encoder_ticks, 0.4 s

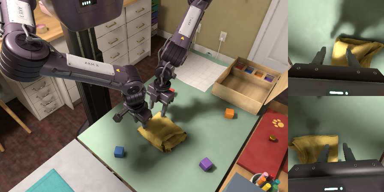R joints 78 20 -117 90 -50 -7 60, 417 -33 58, -2 16 -99, -99 -13 0, 38. L joints 69 31 -105 95 -56 -17 67, 411 67 59, 2 -16 -99, 99 14 0, 56. Torso joints 855. Base. Camera 832 -352 759, -54 44 -72, 64 77 -1
2936,2280,715,3073,1476,1969,2734,38,2835,2397,849,3129,1412,1856,2814,56,855,0,0,2048

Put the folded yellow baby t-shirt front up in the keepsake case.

2908,2260,688,3023,1523,1977,2711,38,2813,2376,831,3059,1459,1875,2766,56,856,0,0,2048
